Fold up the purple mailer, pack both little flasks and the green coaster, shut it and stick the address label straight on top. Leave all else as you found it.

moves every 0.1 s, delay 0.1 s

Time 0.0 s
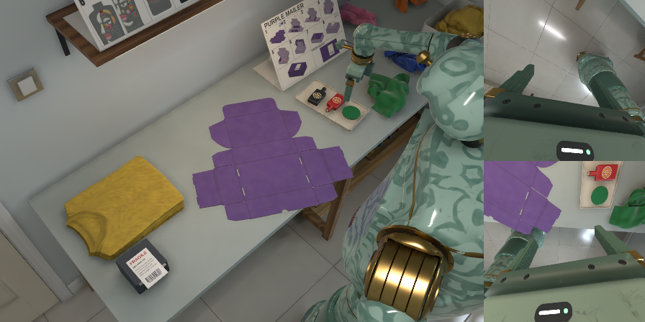C553 R598784537500600501549500587110e652707493 L480788305500600501550499587110e547740279

hold
B501496496
B505486486
B510473473
B514462461
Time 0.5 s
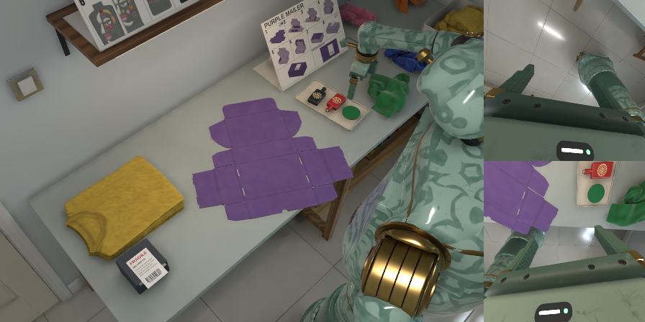C553 R603783540500600501552499585110e654708495 L478788311500600501552499585110e546740283

B516453452
B517448447
B518447446
B517450449
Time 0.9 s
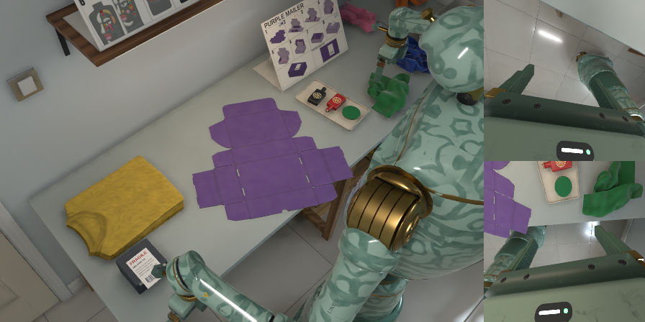C553 R634784561500600501564500577110e675707506 L476788353500600500564500577110e539740311

B515457456
B512467466
B508479479
hold
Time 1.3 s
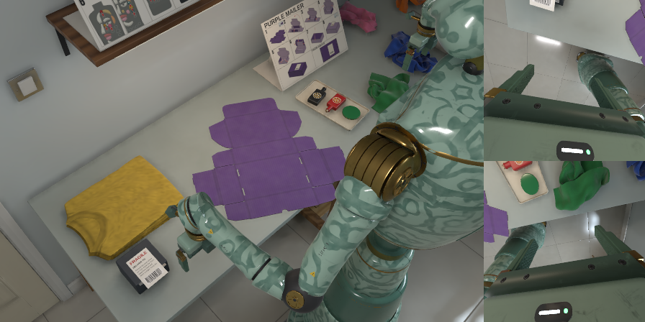C553 R660785574499600500573500569110e697707514 L479788387500600500573500568110e535740340

hold
hold
hold
hold
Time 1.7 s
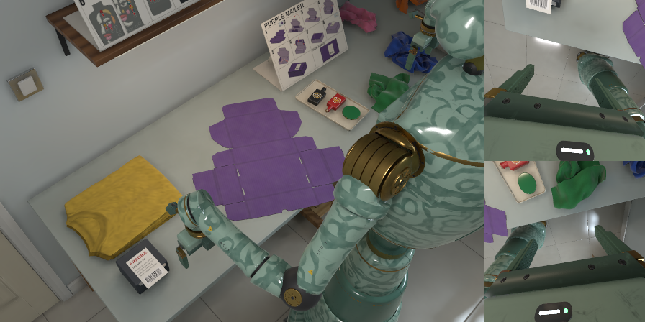C553 R661784573500600501573499568110e699708515 L479788387500600501574499568110e535740343

hold
hold
hold
hold
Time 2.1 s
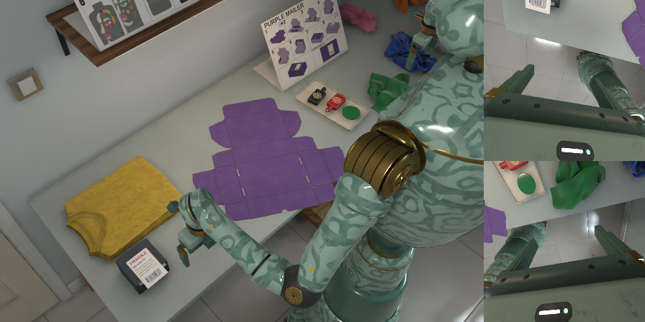C553 R661784574500600501573500568110e699707515 L479788388500600500573500568110e535740343

L501500505
L503501514502502499500
L505503524504503498500e495502509
L508505534505504497500e491501512
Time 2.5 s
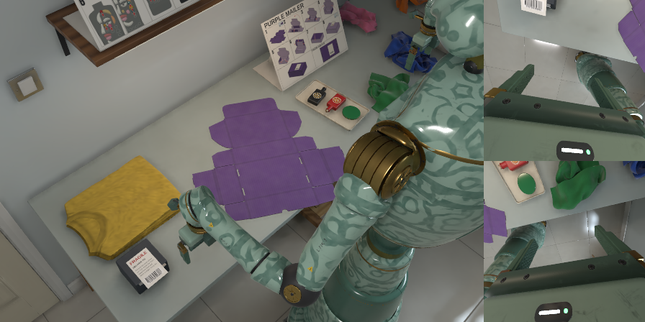C553 R661784574500600501573500568110e699708515 L480789391501600502575497566110e535741344

L511505544506506495500e489502517
L514504553508508495500e487502522
L518502560508509495500e485501525
L522500565508510494500e483499529
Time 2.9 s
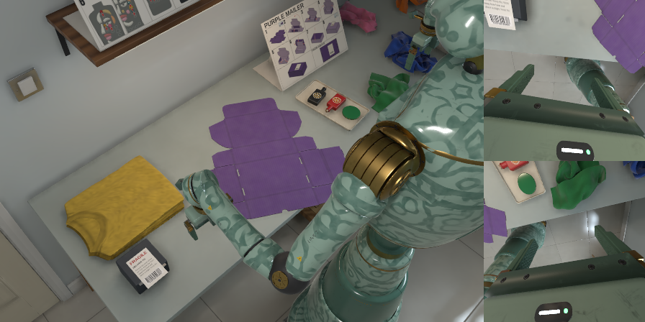C553 R661784574500600501573500568110e699708515 L485791412509599511580486558110e530742351

L525498566508510494500e481497532
L527495566507511494500e480494533
L530493565506512495500e479490536
L530492560504512496500e479487536
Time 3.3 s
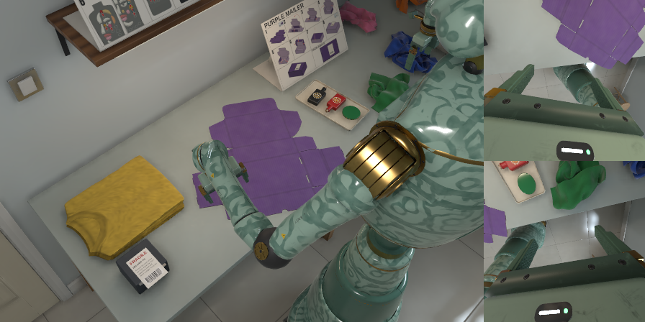C553 R661784574500600501573500568110e699708515 L496790440520596518587474542110e522740365

L528493552503511497500e479484535
L525493545501510498500e479481534
L520493538499509500500e480477534
L513494531498508502500e481474532
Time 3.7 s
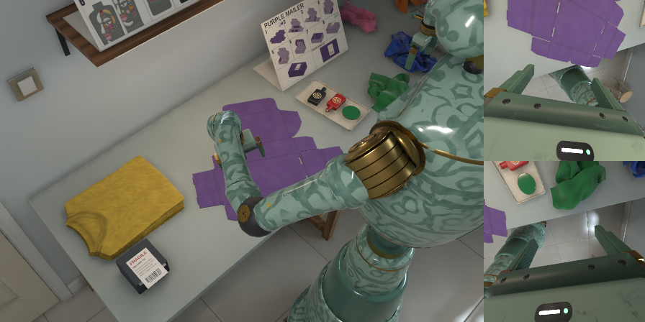C553 R661784574500600501573500568110e699708515 L508787462526595516592471527110e513733381

L506495524497507504500e482472529
L499496517496505506500e484471526
L491496512496503507500e486471523
L485496509496501507500e488471520
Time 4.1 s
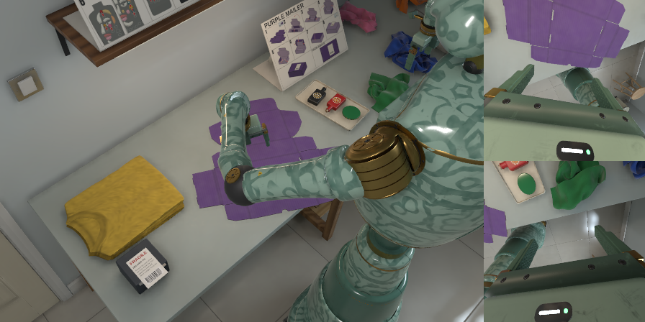C553 R661784574500600501573500568110e699708515 L509786472520598508596479520110e505722394

L481496505496500508500e490472517
L478494503497499508500e492474514
L476493501497499507500e493476511
L478494500498499507500e494480509
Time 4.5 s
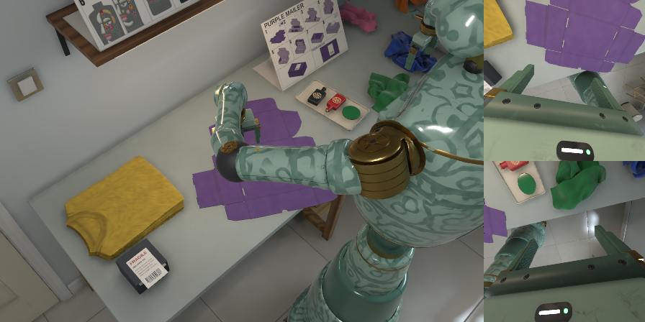C553 R661784574500600501573500568110e699708515 L501784474509600502597491522110e501710402

L481494499498498506500e496484506
L485494499499498505500e497488505
L490496500e498492503
L495498500500500501500
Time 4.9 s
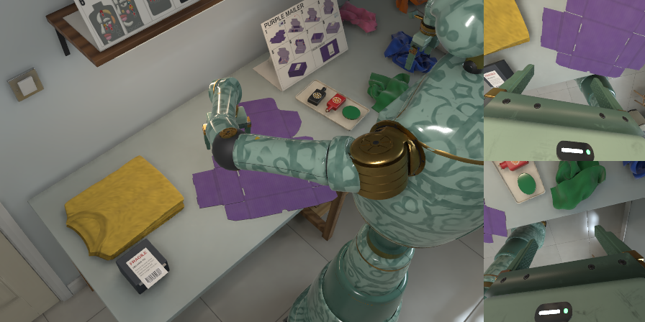C553 R661784574500600501573500568110e699708515 L493782474501600500597499524110e499702405

hold
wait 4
L502499500
hold
hold
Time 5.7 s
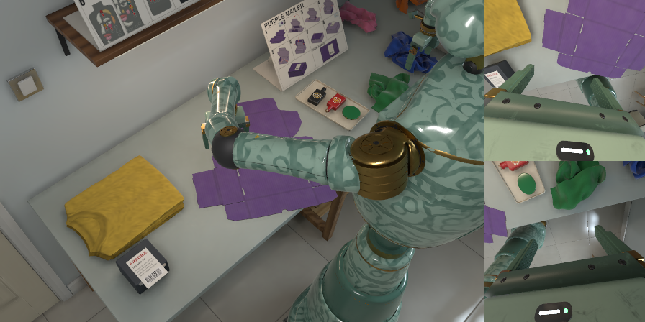C553 R661784574500600501573500568110e699708515 L493782474500600500597500524110e499702406

L500500499
R499500499
R493502496499501501500
R482506492498503502500e494505501
R470511487497506503500e489507504
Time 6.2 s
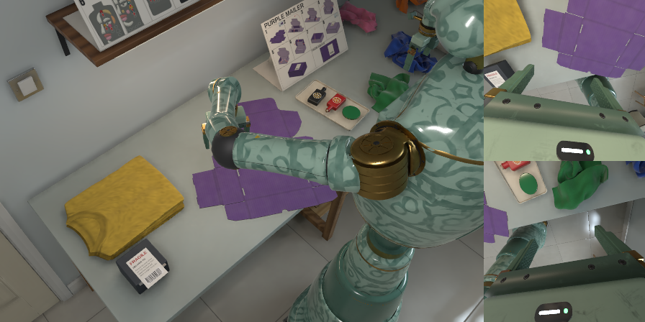C553 R659785573499600500574501567110e699708515 L493782474500600500597500524110e499702406

R457514481496507504500e484510505
R446514476495508504500e479512506
R436512471494509504500e473513509
R427509465494510504500e468512511
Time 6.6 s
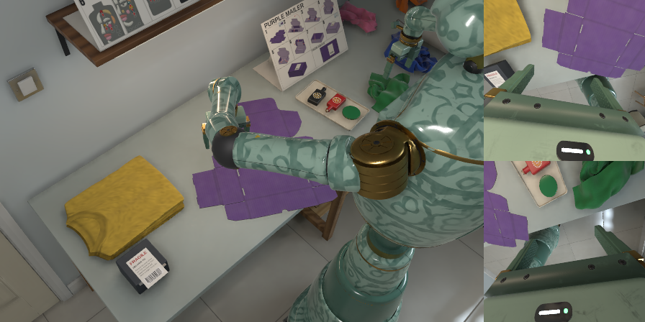C553 R639791564493600493581509558110e692712518 L493782474500600500597500524110e499701406

R423504461494509503500e464508512
R423499458494508502500e459504513
R425494457495508501500e456499513
R430490456497508499500e454494514
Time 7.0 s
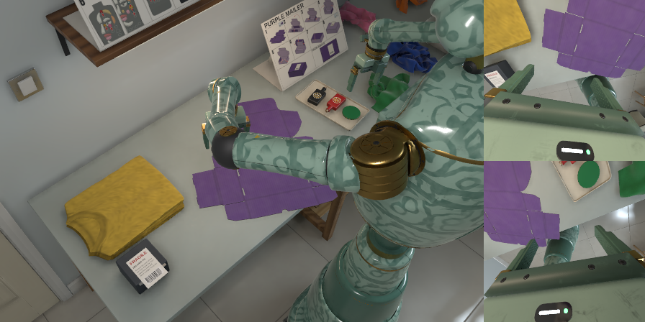C553 R605793547488598486587517546110e676716523 L493782474500600500597500524110e499702406

R439488457499507497500e454489513
R450487461500507496500e456484512
R461486467502507496500e459480510
R471487474504506495500e462477508
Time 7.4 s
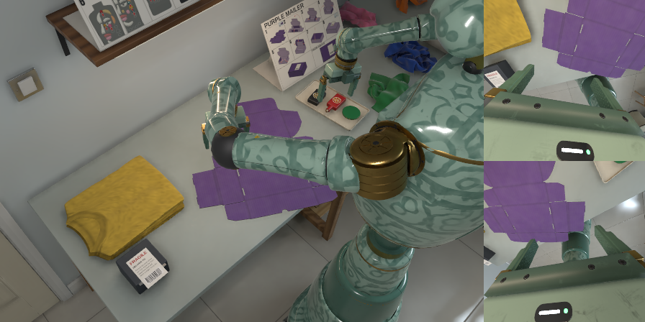C553 R580788530491599487593513535110e656712528 L492782474500600500597500524110e499702406

R479488481506506495500e467476506
R487490487506506495500e473478504
R492492492505505496500e479482502
R495494496505504497500e485486501
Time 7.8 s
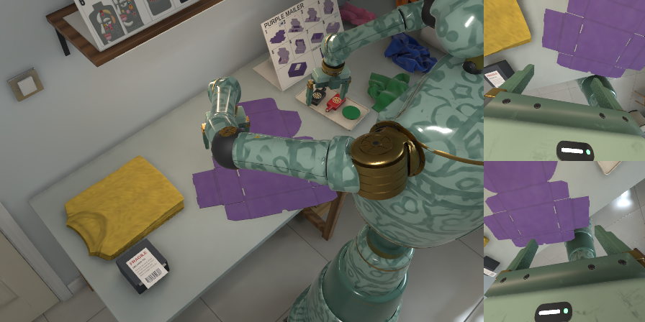C553 R572783522498600496596503527110e641702531 L493782474500600500597500524110e499702406

R498496498504503498500e491489501
R500498499
hold
R500499499
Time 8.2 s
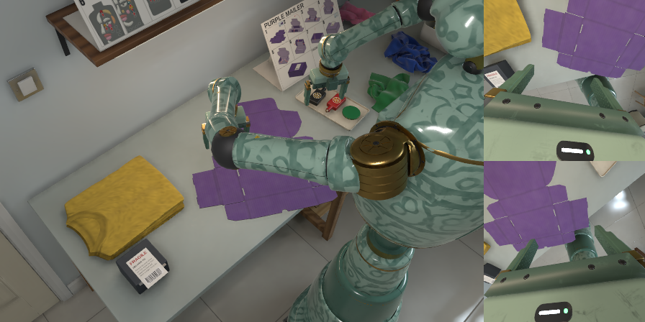C553 R571782521500600500597500524110e636697531 L493782474500600500597500524110e499702406

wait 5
R501499500
hold
hold
hold
R501501499 L500501500
R501505499e501507500 L500505500e501508499
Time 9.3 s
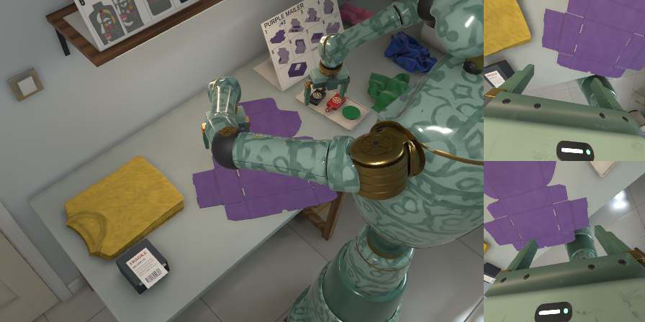C553 R571781521500600500597500524110e636697531 L493782474500600500597500524110e499702406

R500511500e502515500 L500510500e501517498
R500517500e502521500 L500516499e501524498
R500521500e502525499 L500521499e502527498
R500525500e501527498 L501526499e503529500
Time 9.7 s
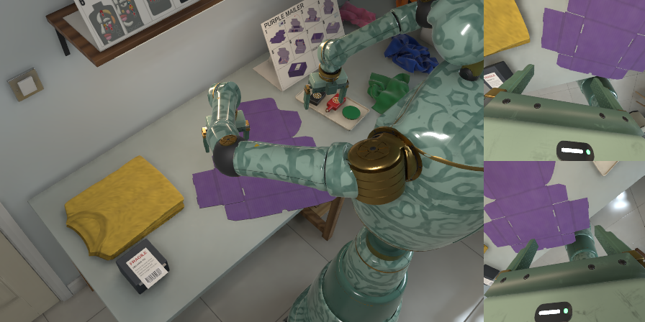C553 R571787521500600500597500524110e637703531 L492787474500600500597500524110e499708405

R501523500e501525499 L500523500e502526500
R500520499e501522500 L501520500e501523500
R500518500e501520501 L500518500e500521500
R500517500e501519501 L500517500e499521499
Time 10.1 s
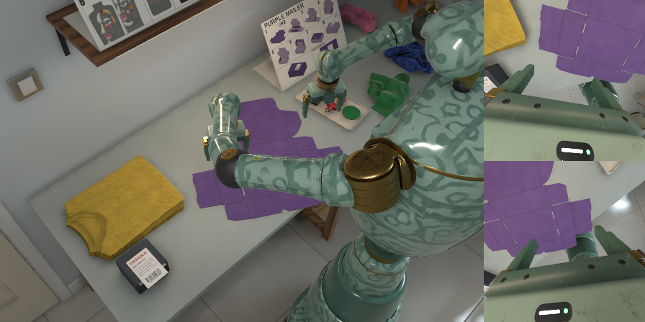C553 R571797521500600500597500524110e637714531 L493797474500600500597500524110e500720405

R501519500e501521501 L500519499e499523499
R501519499e501521501 L501519499e499522499
R500519499e501522501 L501519500e500522500
R500518500e501522501 L500519500e500522500
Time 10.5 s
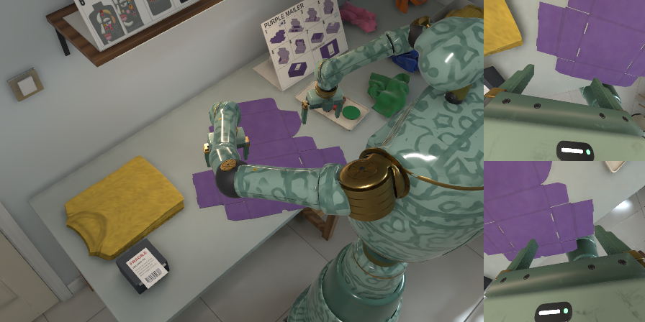C553 R571805521500600500597500524110e637723531 L493805474500600500597500524110e500729404

R500519500e501521501 L500519500e499522500
R501520500e501521502 L500519500e499522499
R501519499e501522502 L500519499e499523499
R500518500e501522502 L500519499e499523499
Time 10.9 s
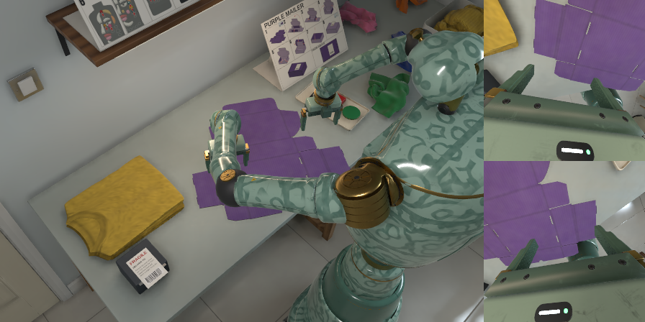C553 R571814521500600500597500524110e637733532 L493815474500600500597500524110e499739404

R500520500e500522501 L500519499e499523500
R500519499e500521502 L500519500e499522500
R500517499e501521502 L501518500e498522499
R500513500e502519503 L501514500e497521498
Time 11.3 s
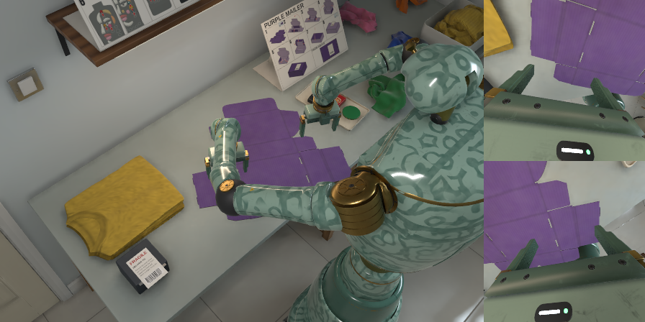C553 R571823521500600500597500524110e638742532 L492823474500600500597500524110e499749404

R500509500e502515503 L500508499e498517498
hold
hold
hold
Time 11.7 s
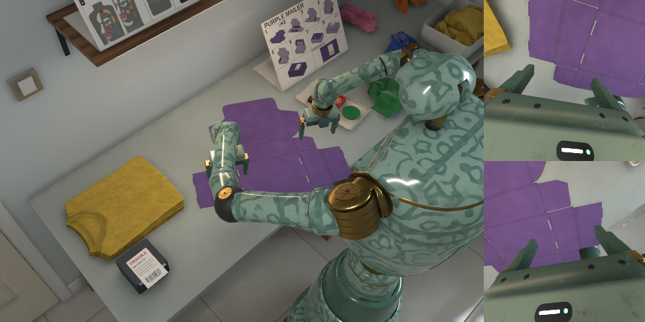C553 R571826521500600500597500524110e638748533 L492826474500600500597500524110e498755403

hold
hold
hold
hold
R501499499e501502501 L501499500e499502500
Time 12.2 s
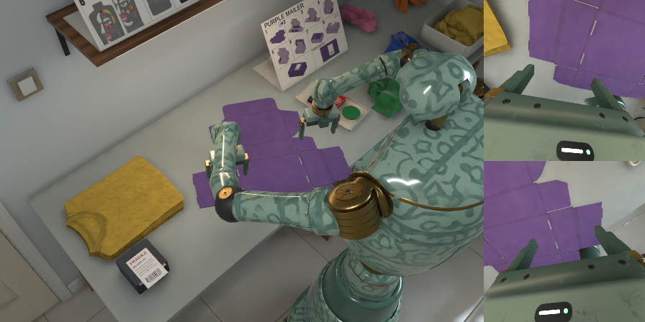C553 R571826521500600500597500524110e638748533 L492826474500600500597500524110e498755403

Re501503502 Le497504500
Re501504503 Le496505499
R500499501e501504504 Le496505499
Re501505504 Le495506499
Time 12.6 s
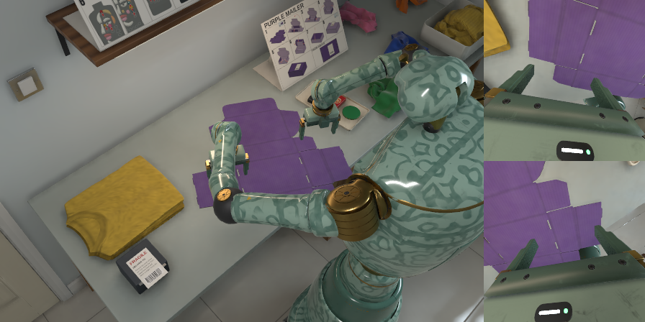C553 R571826521500600500597500524110e639749534 L493826474500600500597500524110e497757403

Re501506505 Le495507499
Re501507505 L500499500e494508499
Re501507506 Le493509499
Re501508506 Le493509499
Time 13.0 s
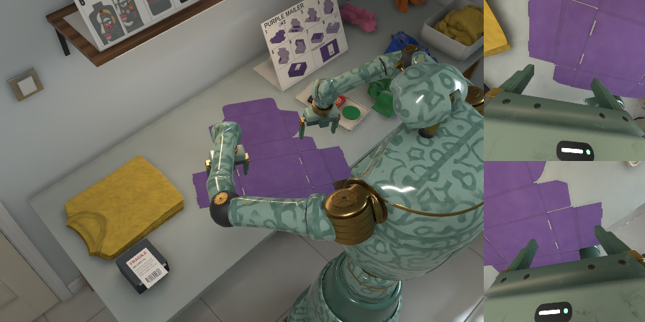C553 R571826521500600500597500524110e639752536 L493826474500600500597500524110e495760402

Re501509506 Le493510499
Re500509506 Le492510500
Re500509507 Le492511500
Re500509507 Le492511500
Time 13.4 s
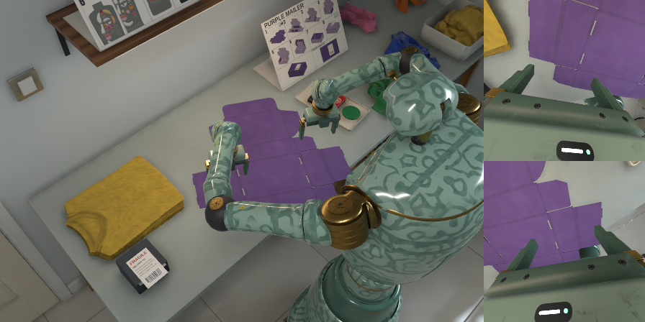C553 R571826521500600500597500524110e639756538 L492826474500600500597500524110e491764401

Re500509507 L501499500e492510500
Re500509506 Le492510501
Re499509506 Le492510501
Re499509506 L500499500e492510501
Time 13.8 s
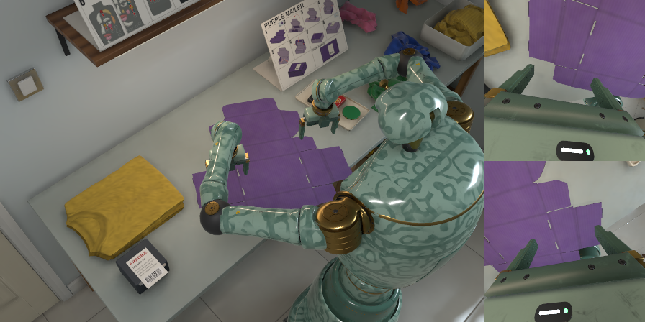C553 R571826521500600500597500524110e639760541 L493826474500600500597500524110e488769401

Re499509506 Le492510501
Re499509506 Le492509501
Re498509506 Le492509502
Re498509506 Le493510502
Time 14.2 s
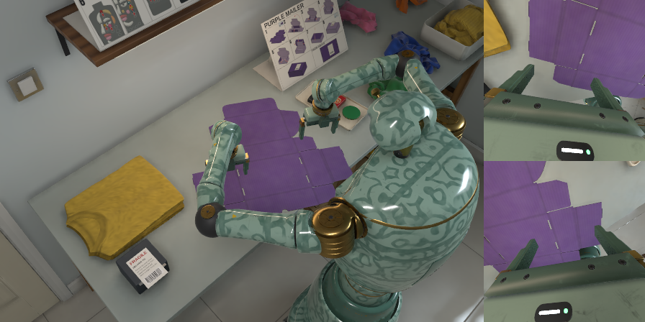C553 R571826521500600500597500524110e639764544 L493826474500600500597500524110e484773401

R500500501e498508506 Le493509502
Re498508506 Le493508502
Re498509505 Le493508503
Re498507505 L501500500e494507502
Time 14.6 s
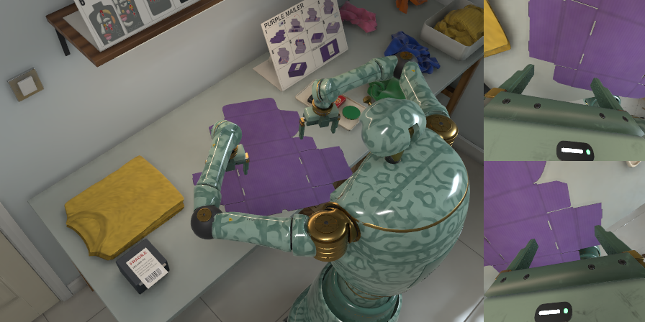C553 R571826521500600500597500524110e639767547 L492826474500600500597500524110e481777402

Re498506504 L501501500e495506502
R501501499e498505503 Le496505501
Re499504502
Re499503502 Le498503501
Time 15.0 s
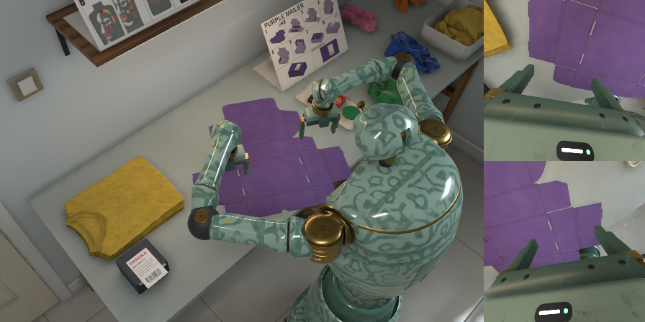C553 R571826521500600500597500524110e638770548 L492826474500600500597500524110e479779403

R500500500
hold
hold
hold
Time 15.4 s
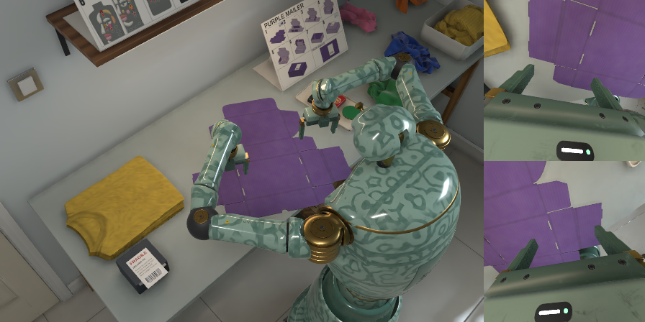C553 R571826521500600500597500524110e638771549 L492826474500600500597500524110e478780403

R500520500500500500460 L501521499500500500460
R500540499 L502542498
R500547499 L503550497
R500545499 L503547497
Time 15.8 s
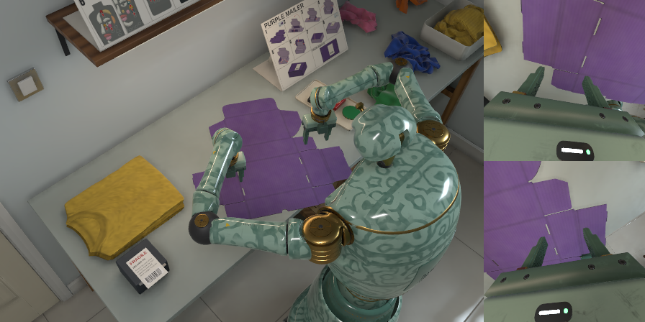C553 R571837521500600500597500524070e637776549 L493837473500600500597500524070e479786403

R501541499 L502543498e505530497
R501535499 L501537499
R500526499 L500527499
R500516499 L500516499
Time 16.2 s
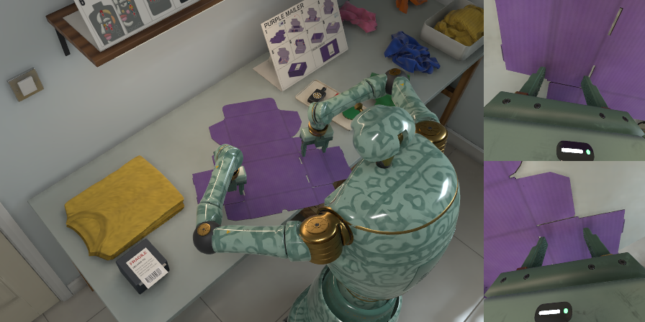C553 R571854521500600500597500524070e637787548 L494855473501600500597500524070e481798401

R501510499 L501510499
R501507500 L501509500
R501507500 L501510500
L501510499499501500500
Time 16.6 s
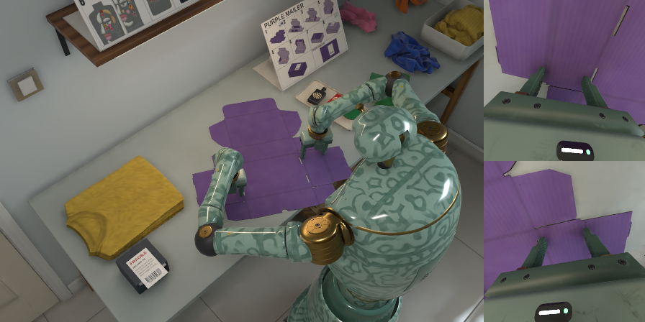C553 R571856521499600501597501524070e637790548 L494857473500600501597500524070e482800401

hold
hold
R499506503499499499500 L502508498499499500500
R497505506499497499500 L503506497499497500500
R494505513500494500500 L506506495499494500500
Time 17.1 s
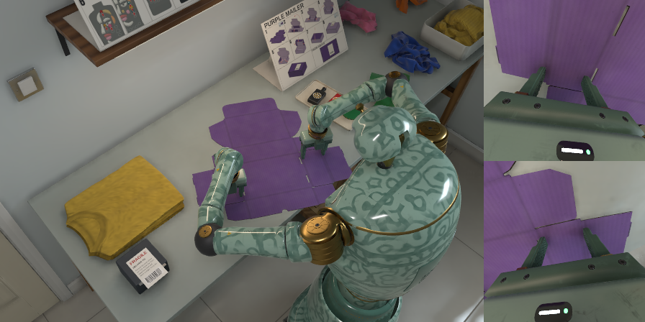C553 R570856521500600500597500525070e637790548 L494857473500600500597500525069e482800401

R491506518500492500500 L508506492500492500500
R487506523500489500500 L510506491499490500500
R499501500500500500500 L499501501500501500500
hold
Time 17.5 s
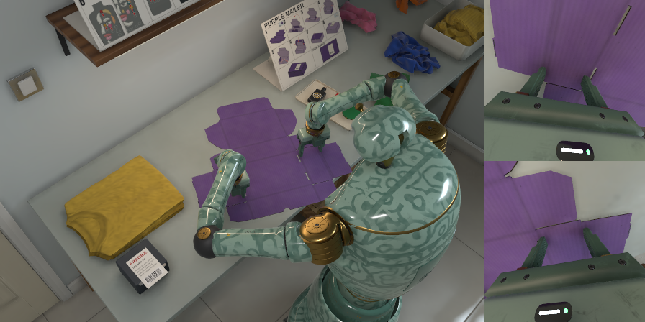C553 R569856525500600500595500531070e637790548 L496857470500600501594500535069e481799399

L497501503
hold
hold
R500502500500501500500 L500502500499501500500
R500502501 L501503500499502500500
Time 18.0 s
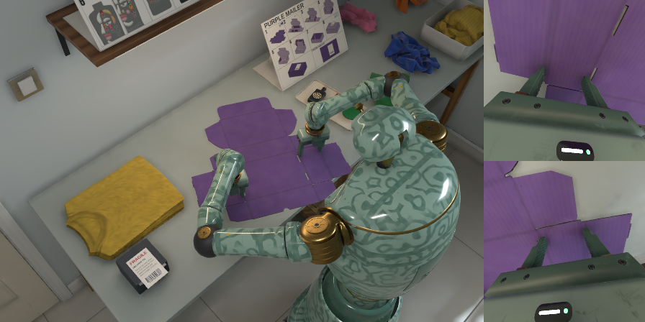C553 R568856525500600500595500530070e636790548 L495857471500600501595500530070e481800400

R499503503500500499500 L502503499499501500500
R497503506500498499500 L503503497499498500500
R495503510500496500500 L504503496500496500500
R494503512500495500500 L505503495500494500500
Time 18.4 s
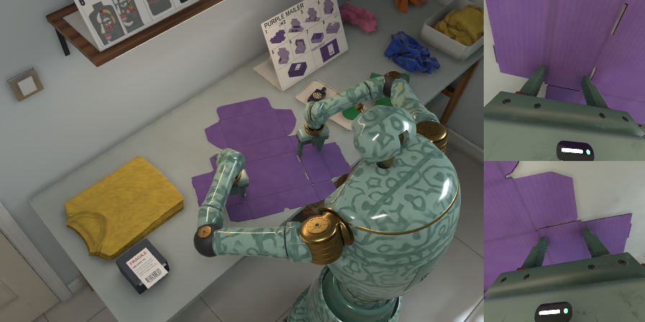C553 R568856525500600500595500531070e636790547 L495857471500600500595500530070e481799400

R493503512500494500500 L506503495499494500500
R492503513500494500500 L506503495499494500500
R492503513500493500500 L507503495499493500500
R491503512500493500500 L507503495500493500500
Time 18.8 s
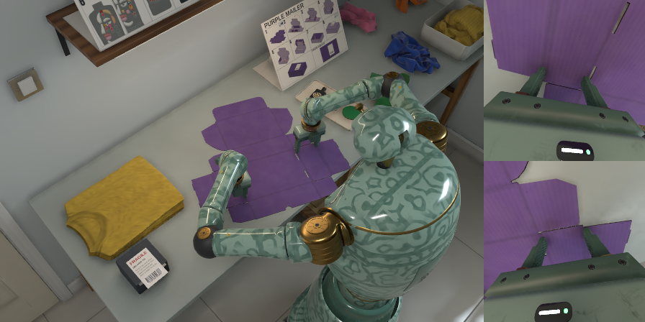C553 R565856530500600499592500539070e635790547 L498857469500600500592500539070e481799399

R491503511500494500500 L507503495500494500500
R491503512500494500500 L507503496499494500500
R491503512501493500500 L507503496499493500500
R491503512501493500500 L508503496500493500500
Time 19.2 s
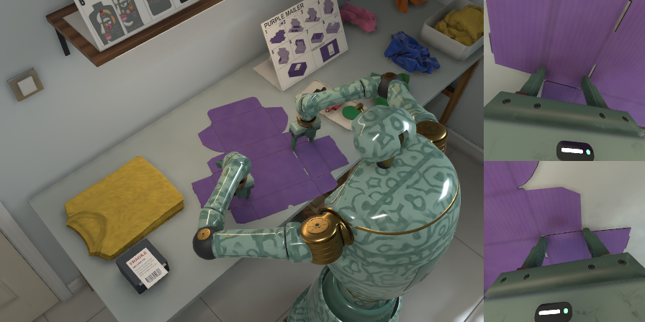C553 R561856535500600499588500548070e632791547 L500857468500600500588500548069e481799398

R490503511500494500500 L508503496500494500500
R490503511500494500500 L508503497499494500500
R490503511501493500500 L508503497499493499500
R490504511501493500500 L508503497499493500500
